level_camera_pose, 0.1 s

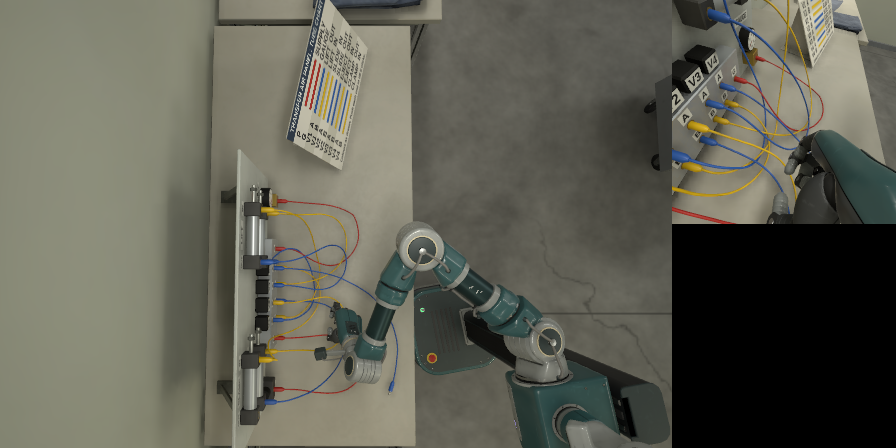R -21 1183 -195, -41 90 -17, 12 23 97, 12, tips 17 28 106, 17 66 108, 7 44 74, -10 40 66, -22 39 59. Camera 1320, 0 100 7, 100 0 0
R495796201459590483512523597012t500500500i500500500m500500500r500500500l500500500

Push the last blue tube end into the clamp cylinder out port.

R502800190462590481497520598012l500500499
